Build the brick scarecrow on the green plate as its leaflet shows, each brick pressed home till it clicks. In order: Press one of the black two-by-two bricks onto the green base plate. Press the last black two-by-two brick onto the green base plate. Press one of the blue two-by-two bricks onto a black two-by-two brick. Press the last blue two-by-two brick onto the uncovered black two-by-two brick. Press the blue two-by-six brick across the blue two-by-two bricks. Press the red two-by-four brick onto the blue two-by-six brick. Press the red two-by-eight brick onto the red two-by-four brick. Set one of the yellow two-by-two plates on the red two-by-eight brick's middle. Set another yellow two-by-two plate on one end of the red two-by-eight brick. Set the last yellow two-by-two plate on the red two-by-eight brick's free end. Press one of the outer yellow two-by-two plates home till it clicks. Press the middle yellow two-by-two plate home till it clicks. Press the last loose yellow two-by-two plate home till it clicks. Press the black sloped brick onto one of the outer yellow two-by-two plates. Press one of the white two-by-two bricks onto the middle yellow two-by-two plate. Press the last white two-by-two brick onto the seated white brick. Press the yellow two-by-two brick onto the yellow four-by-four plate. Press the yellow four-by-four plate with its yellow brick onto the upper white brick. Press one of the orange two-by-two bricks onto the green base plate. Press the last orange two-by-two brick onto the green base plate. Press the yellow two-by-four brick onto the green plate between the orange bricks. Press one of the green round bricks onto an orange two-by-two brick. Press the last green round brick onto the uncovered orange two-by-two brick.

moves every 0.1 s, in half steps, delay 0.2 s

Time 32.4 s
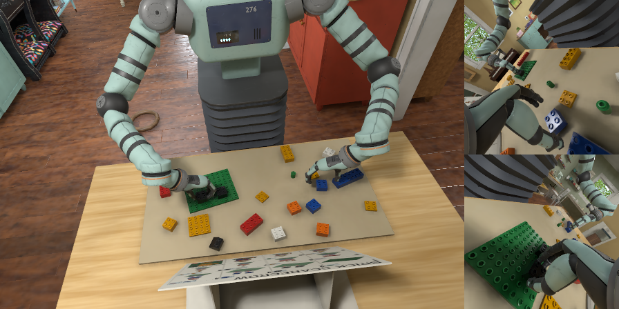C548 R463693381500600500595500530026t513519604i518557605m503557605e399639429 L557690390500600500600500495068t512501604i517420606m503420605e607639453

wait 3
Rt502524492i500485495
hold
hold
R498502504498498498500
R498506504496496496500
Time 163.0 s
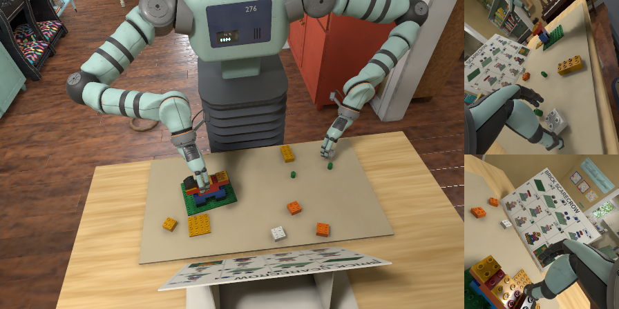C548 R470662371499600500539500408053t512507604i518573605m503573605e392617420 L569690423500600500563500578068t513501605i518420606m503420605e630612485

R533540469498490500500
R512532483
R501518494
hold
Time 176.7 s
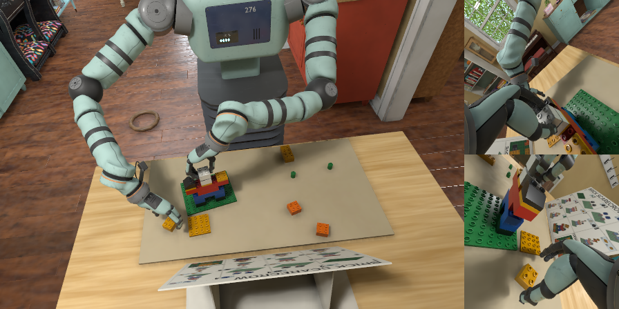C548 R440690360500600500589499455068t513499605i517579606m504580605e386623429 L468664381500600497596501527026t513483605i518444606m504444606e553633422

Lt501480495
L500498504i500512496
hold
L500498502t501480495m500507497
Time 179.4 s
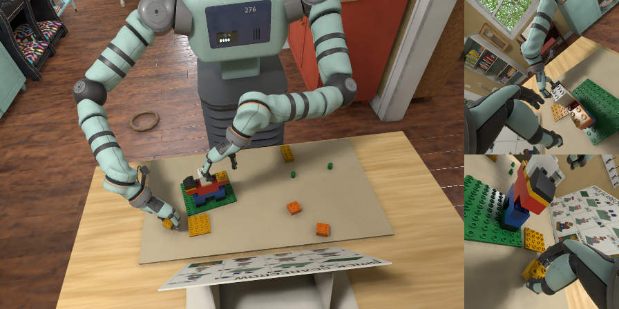C548 R440695360501600500590499456027t513518605i517558605m504558605e387626429 L482658376500600498590501543060t513498605i518425606m503426605e565631421

R538484502500470498500i499481493 L592534469502466500500
R540490502500468500500 L590540469502466500500
R540494500500466500500t502528490i499482494m500489496 L588544469500466500500
R540494502500466500500t502526491i499484494m500490496 L585546470500466500500
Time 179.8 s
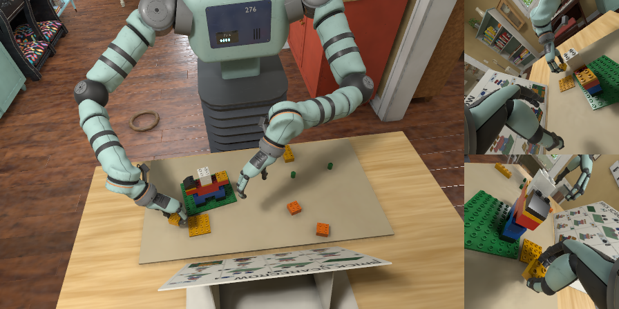C548 R446689360500600500596499472026t513519604i518557605m503557605e390625425 L503664368500600499576501565068t513501605i518421605m504421605e578634427

R540494502500468500500t502525492i499485495m500491497 L585546470500468500500
R540494502500468502500t502523493i500485496 L587544471500468500500
R538498502500470502500i500486496m501492497 L587542473500466498500
R534502501500472500500t501522494 L589540473500466498500
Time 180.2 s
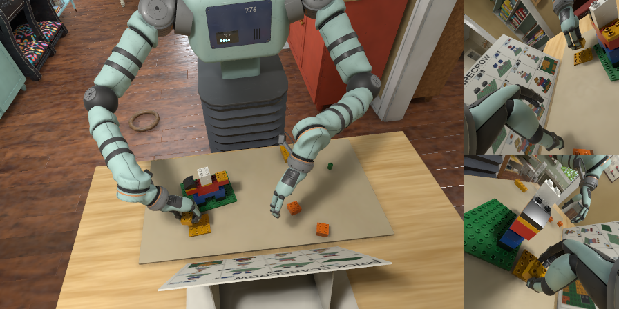C548 R456689360501600500600499501026t513519604i517557605m503557605e398626419 L525676360499600499554501584068t513501605i518421605m503421605e586638433

R522512502500482500500t501521494i500487496 L587538473500468500500
R510522503500492500500t501520494 L579534476500470500500
R502516502m500492497 L556528486498478498500
R500504502 L531522493498488498500
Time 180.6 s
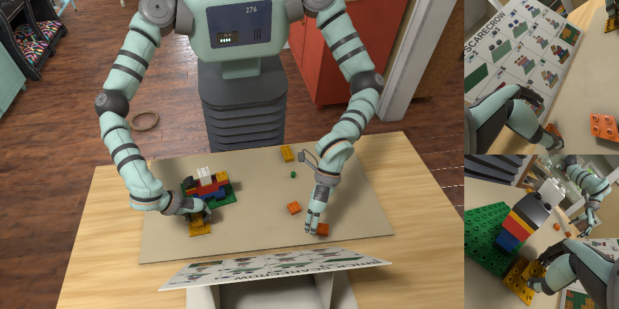C548 R462691359500600500598500518026t513518604i518557605m504557605e407627415 L544686353499600501532500595068t513501605i518421605m503421605e590640438

Rt502524493i499485496m500491497 L512512497
Rt502525492i499484495 L504502500500498500500
hold
Ri499485495
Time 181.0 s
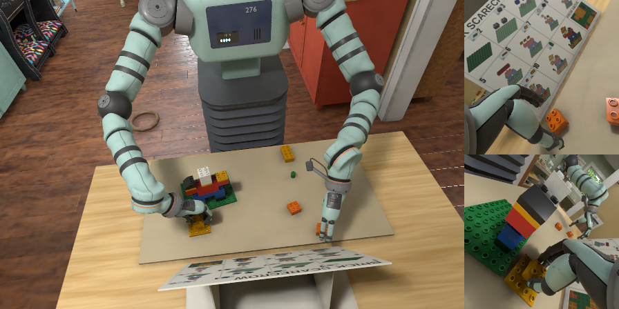C548 R462693359500600500598500519026t513518604i518557605m504557605e409629415 L550690351500600500524500597068t513501605i518421605m503421605e591641439

Rt502524493
hold
hold
Rt501523493i500486495
L498496502
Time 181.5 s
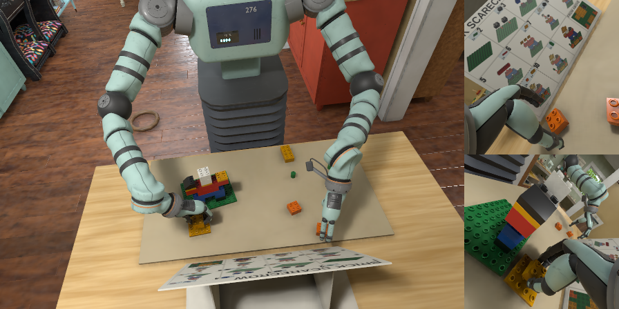C548 R462693359500600500598500519026t513518604i517557605m503557605e409629415 L551690351500600500523500597068t513501605i518421605m503421605e591641439

hold
L498498502
Rt502524493i499485496
hold
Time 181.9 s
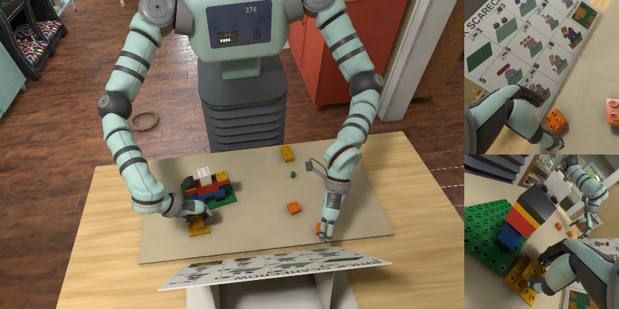C548 R462693359500600500598500519026t512518604i518557605m503557605e409629415 L550690351500600500523500597068t513501605i518421605m503421605e591641439

hold
R498502502498500500500
R498508504496498500500t502522494i500486496
R500506502496498500500t502521494i500487496m500492497
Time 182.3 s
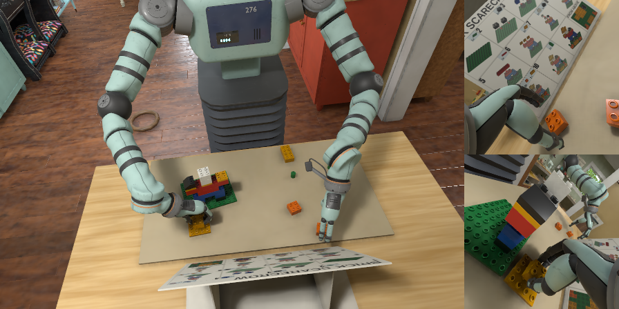C548 R462693359500600500598500519026t513518604i517557606m503557605e409629415 L550690351500600500523500597068t513501605i518421605m503421605e590641439

Rt502520494i499488496
hold
R502498504t502522494i499487496
R501498506t502524493i500485496m501491497
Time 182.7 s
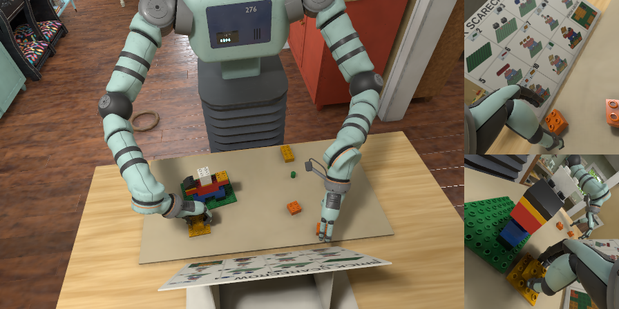C548 R462694359501600498598500520026t513518604i518557605m503557605e409630415 L550690351500600500523500597068t513501605i518421605m503421605e590641439

R497498506t502526492i500484495
hold
R498498500
Rt502524493i499485495
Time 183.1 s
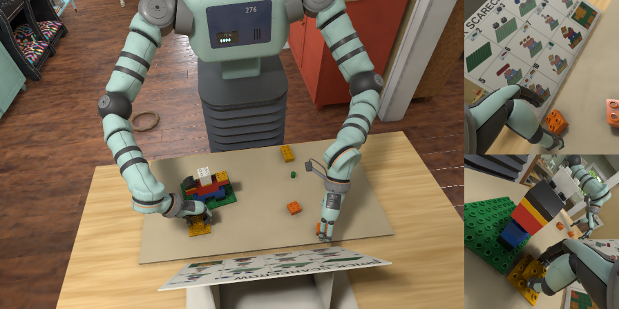C548 R462695360501600498598500520026t513518604i517557606m504557605e408630416 L550690351500600500523500597068t513501605i518421605m503421605e590641439

R500502502
R500506502
R500512502
R500514502
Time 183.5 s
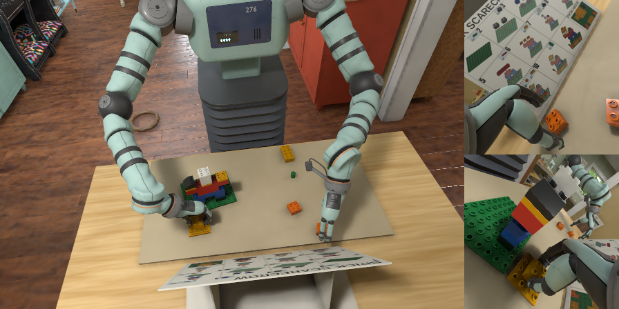C548 R461695359501600498598500520026t512518604i517557605m504557605e408630415 L550690351500600500523500597068t513501605i518421605m503421605e590641439

R500514502
hold
hold
R500502502t503526492i500484495
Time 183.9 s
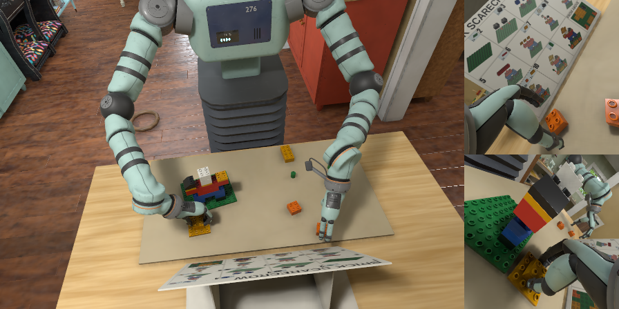C548 R462696360501600498598500520026t512518604i517556605m504556605e409630415 L550690351500600500523500597068t513501605i518421605m503421605e590641439

R500490502500500500500
R500472502
R500446502e479472494
R500422504t502524493e473458491
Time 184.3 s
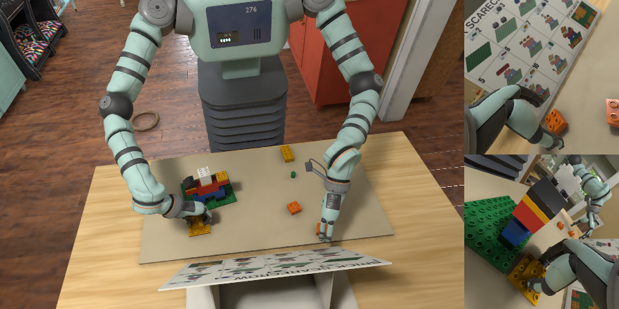C548 R462695359501600498598500520026t513518604i517556605m504557605e409630415 L550691351500600500523500597068t513501605i518421605m503421605e590641439

R502408504
R502404504
R502402504i500485495
R501398508
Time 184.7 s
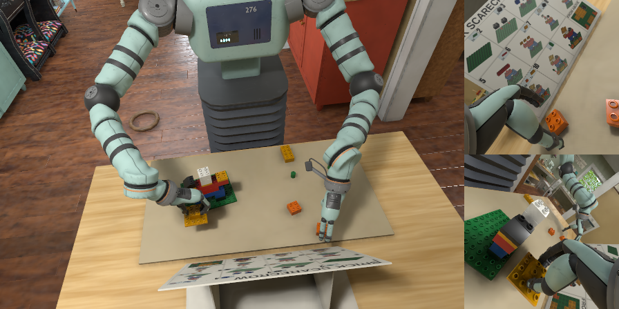C548 R462678360500600497598500520026t513518604i517556605m504557605e402622414 L550690351500600500523500597068t513501605i518421605m503421605e590641439

R506398519500496498500
R515418546500492498500
R525442573502488500500
R530470585502486500500t502523493m500492497
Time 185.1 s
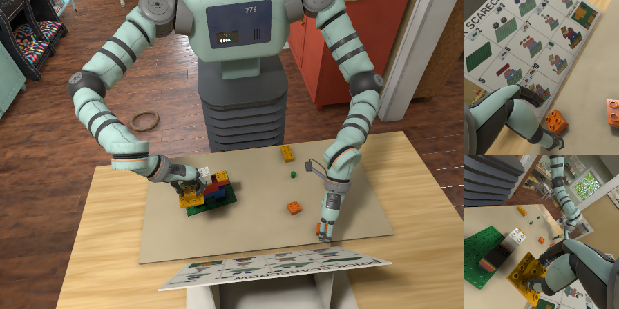C548 R463657363501600496598500521026t513518604i517556605m504557605e396612414 L550690351500600500523500597068t513501605i518421605m503421605e590641439

R530496583502486500500
R518516556502490498500
R508528525502494498500
R503518508
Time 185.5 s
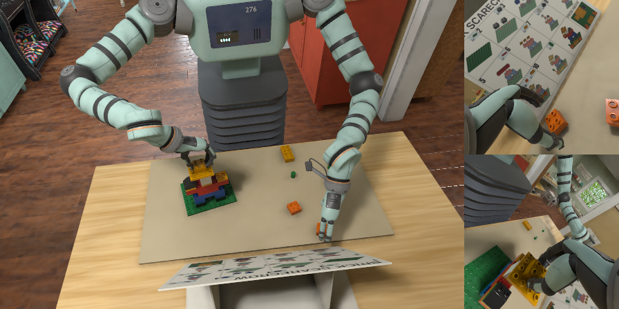C548 R468653380501600497595500530026t513518604i517556605m504557605e391608417 L550690351500600500523500597068t513501605i518421605m503421605e590641439

R502504504
hold
hold
hold
hold
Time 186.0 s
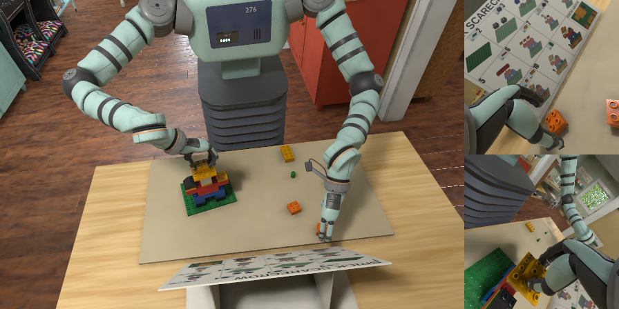C548 R469656381501600498595499532026t513518604i517556605m504557605e391611418 L550690351500600500523500597068t513501605i518421605m503421605e590641439

R500504502502500502500
R502508502
R502504500502498500500
R500500500
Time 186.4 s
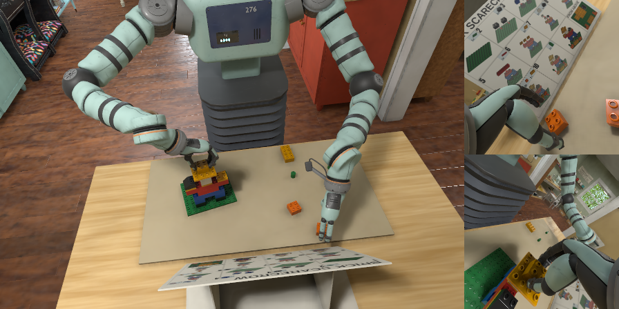C548 R469657381500600499595500532026t513518604i517556605m504557605e391611418 L550690351500600500523500597068t513501605i518421605m503421605e590641439

R502498502
R504498504
R502498504
R498498504
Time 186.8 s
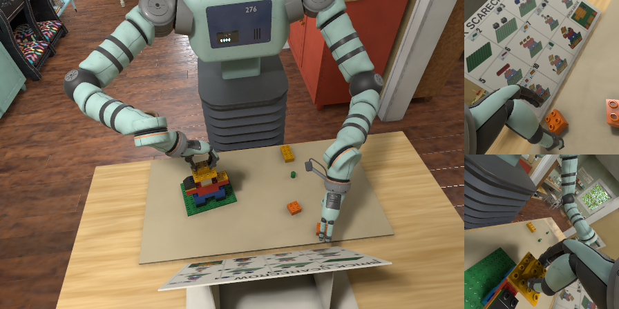C548 R469658381501600499594500533026t513518604i517556605m504557605e392612418 L550690351500600500523500597068t513501605i518421605m503421605e590641439

hold
R498498500
R500500500
R502502502
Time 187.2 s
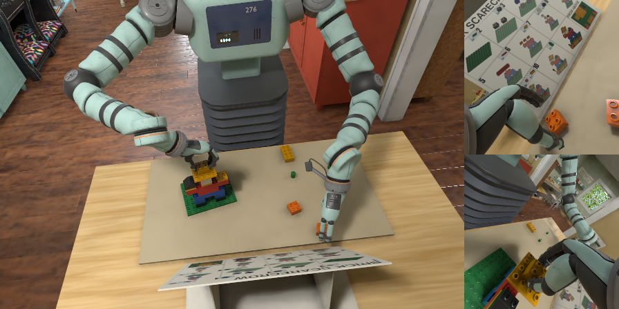C548 R469658382501600499594500533026t513518604i517556605m504557605e392612418 L550690351500600500523500597068t513501605i518421605m503421605e590641439

R500506502
R500512502
R500514502
R500514502t502525492i500485495m500492497
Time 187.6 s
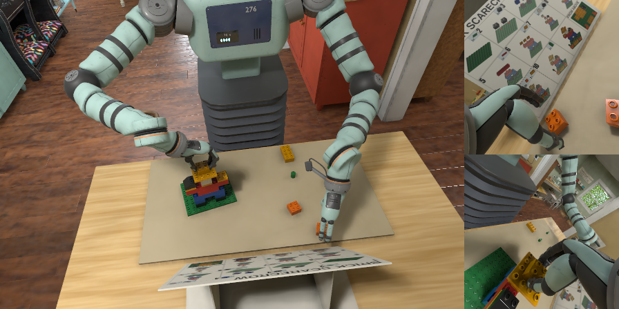C548 R469658381501600499594499533026t513518604i517556605m504556605e392612418 L550690351500600500523500597068t513501605i518421605m503421605e590641439

hold
Rt502527491i500484494m500491497
Rt502529491i500483494
Rt503529490
Rt502523494i500486496m500493498 L502494502t500501500i500499500m500499500
R500504502t500508499i500495499m500497500 L515484514500502500500
R500498502t500499500i500501500m500501500 L529470529500504500500
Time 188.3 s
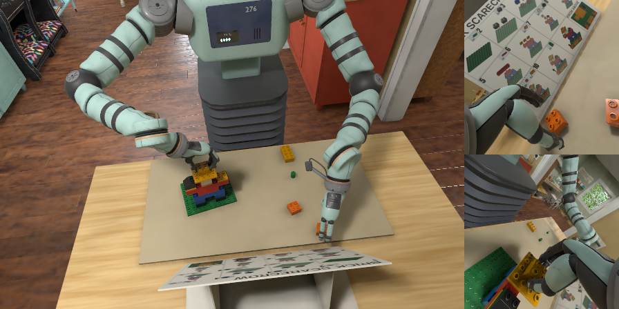C548 R469659382501600499594500533025t512518604i517556605m503556605e392613418 L550690351500600500523500597068t513501605i518421605m503421605e590641439

R500496502t500499500i500501500m500501500 L542456542500508500500
R500490502t500499500i500502500m500502500 L553446552500510500500
R504470502498504500500t500498500i500502500m500502500 L559442556500510500500
R508452501498508500500t500495500i500506500m500507500 L553446554500510500500
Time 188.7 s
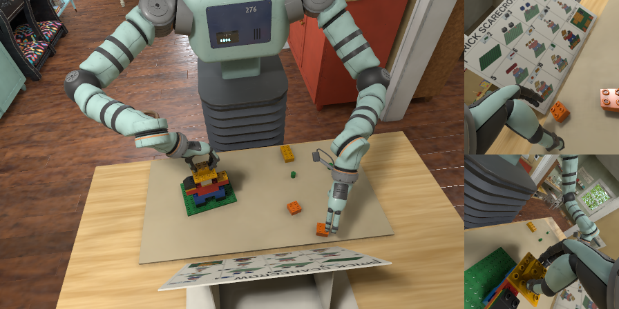C548 R469659381501600499594500533029t512516604i517558605m503558605e392612418 L556685357500600500527500596069t513502605i518420605m503420605e598640444

R517454496500520500500t500490500i500511500m500512500e501470490 L538468540
R527464491502532500500t500487500i500516500m500516500 L524490524502504500500
R533478489500536498500t500488500i501515500m500515500 L511496511
R537490490500536498500
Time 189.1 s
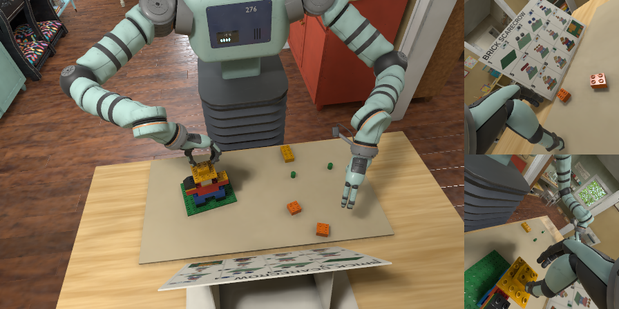C548 R471651381500600499597500525041t512511605i517564605m503565605e391608417 L567675367500600499533501595069t513502605i518420605m503420605e611634453

R541496490500536498500
R545502490500538500500
R549508491500538500500
R553516491498538498500
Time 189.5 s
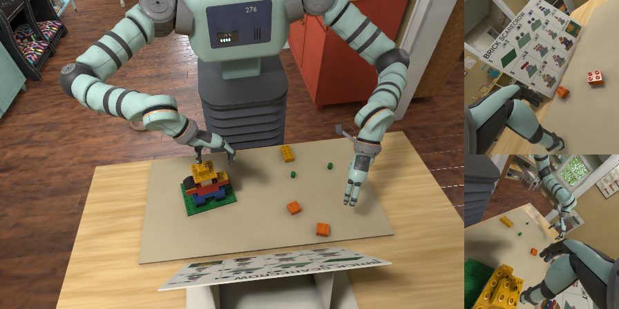C548 R480649378501600499600499497068t512499605i518579605m503579605e394606414 L568675368500600500534500594069t513502605i518420605m503420605e612633455

R557524492498538498500
R563532492500536500500
R567540491500536500500
R569546491498538500500
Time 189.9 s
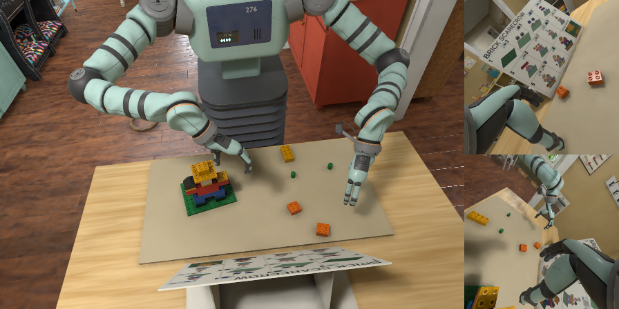C548 R492653375501600500595499468068t512498604i518579605m503580605e401608410 L568675368500600500534500594069t513502605i518420605m503420605e612633455

R571548491498538500500
R569550493498538500500
R567554495498538500500
R565556494498538500500
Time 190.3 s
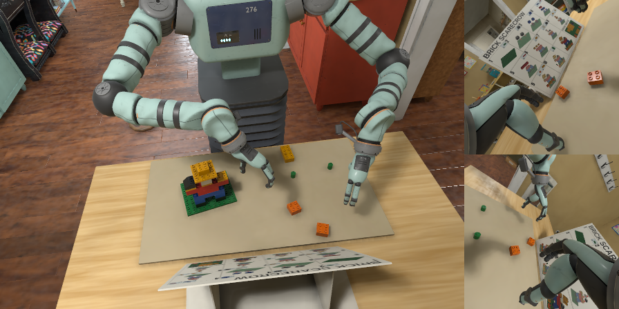C548 R507663373500600501582500443068t512498604i518579605m503580605e416615405 L569675368500600500534500594069t513502605i518420605m503420605e612633455

R561556494498538500500
R557558496498538500500
R553558497498536500500
R546556501498532502500
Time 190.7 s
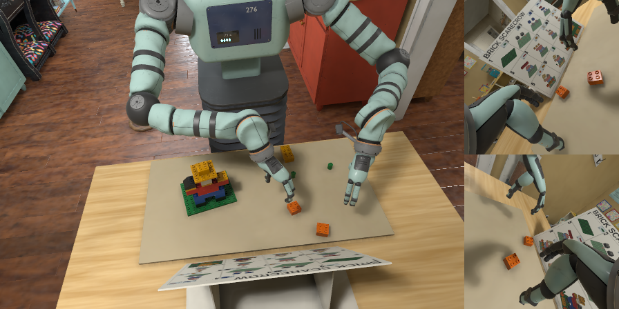C548 R522675371500600501562500421068t512499604i518579605m503580605e435625406 L569675368500600500534500594069t513502605i518420605m503420605e612633455

R532546501498524502500
R518534502498514500500
R504518502
R498504502
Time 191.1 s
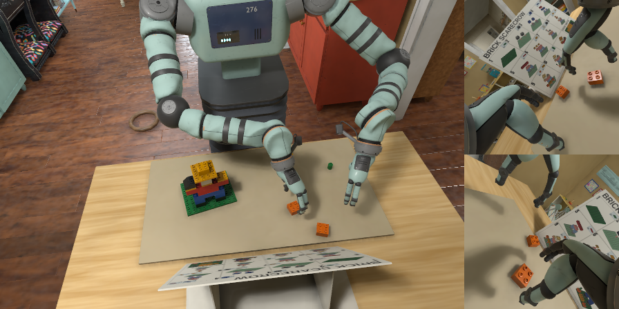C548 R533687370500600501541501409068t512499604i518579605m503580605e451632411 L569675368500600500534500594069t513502605i518420605m503420605e612633455

hold
hold
hold
hold
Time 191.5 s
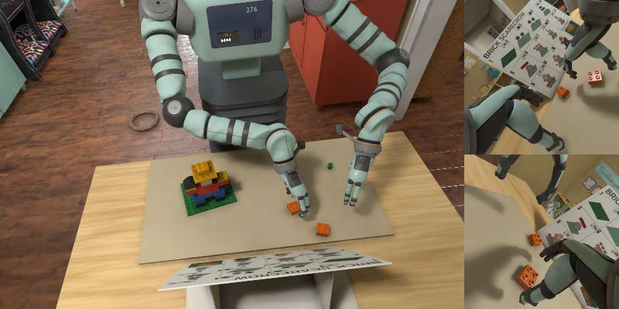C548 R533690370500600500539500408068t512499604i518579605m503580605e453633412 L568675368500600500534500594069t513502605i518420605m503420605e612633455

hold
R496498502
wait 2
R498496502500502500500
hold
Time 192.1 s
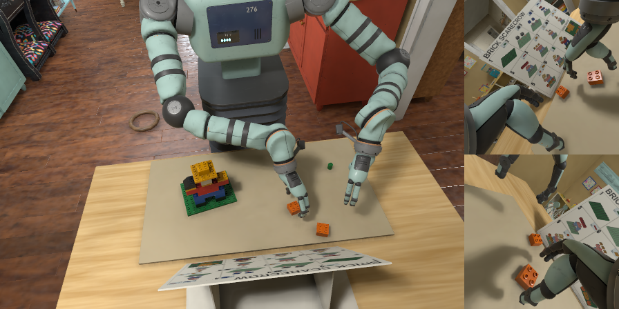C548 R533690370500600500539500408068t512499604i518579605m503580605e453633412 L569675368500600500534500594069t513502605i518420605m503420605e612633455

Re503506506
Re504522517
Re505532527
Re508530525
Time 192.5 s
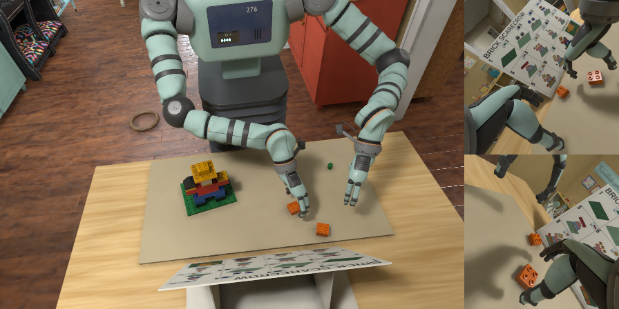C548 R533690370500600500539500408068t512499604i518579605m503580605e453634413 L569675368500600500534500594069t513502605i518420605m503420605e612633455

R498498502
hold
hold
R498514502t501504500i500496500m500496500
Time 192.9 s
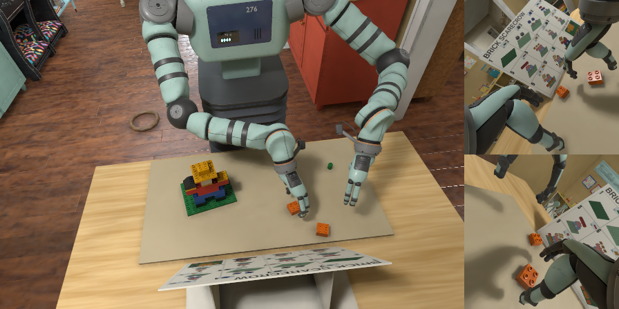C548 R533690370500600500539500408068t512499604i518579605m503580605e454640417 L569675369500600500534500594069t513502605i518420605m503420605e612633455

R496530504t501509500i500490500m500491500
R496528504t500512500i500488500m500488500
R498516502t500511500i500488500m500488500
R498506502t500511500i500488500m500488500
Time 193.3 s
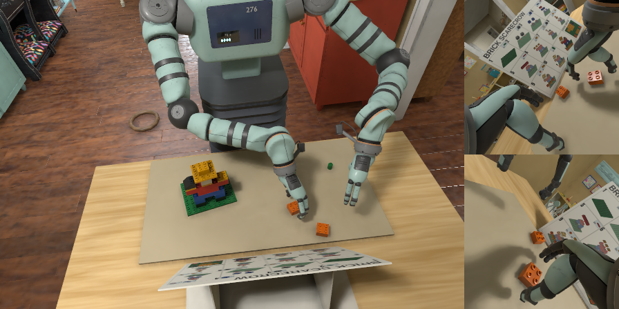C548 R533694370500600500539500408060t513502605i518575605m503576605e454641418 L569675368500600500534500594069t513502605i518420605m503420605e612633455

Rt500510500i500488500m500488500
Rt500510500i500495500m500495500
R498492504t500505500i500496500m500494500
R493474505t501508498i499493498m500497499
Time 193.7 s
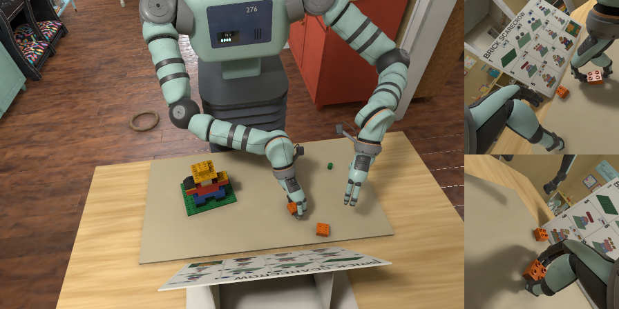C548 R533697370500600500539500408031t513516605i518559605m503560606e455641419 L569675368500600500534500594069t513502605i518420605m503420605e612633455

R487458511t502519494i499485495m500493497
R461464530t503528490i499481493m501491496
R435478550500502500500
R420488560500504500500t502529490i500480493m501489497
